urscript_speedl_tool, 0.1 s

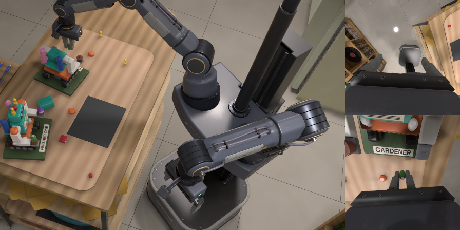R -276 1312 1173, 0 100 0, -97 0 25, 16. L 163 1047 421, 0 100 0, -61 0 79, 110. Base. Camera 2237, 11 83 54, 99 -13 0

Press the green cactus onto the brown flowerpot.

speedl(in_tool([0.124, -0.122, -0.165, -0.03, 0.00, -0.11]), a=5) # right
rq_move(255) # right
speedl(in_tool([0.000, 0.000, 0.000, 0.00, 0.00, 0.00]), a=5) # left
rq_move(0) # left
set_base([0.000, 0.000, 0.00])
